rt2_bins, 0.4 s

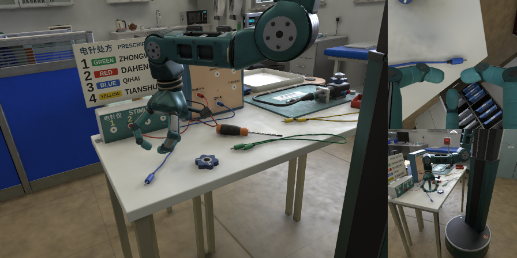R 387 -76 54, 26 48 -84, 39 74 54, 27, tips 0 -22 136, 19 11 136, -19 11 136. Base. Camera 231 481 348, 11 -92 -39, -99 -8 -7

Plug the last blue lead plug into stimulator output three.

0 136 137 127 128 129 148 207 128 128 128 128 128 128 128 128 128 128 128 128
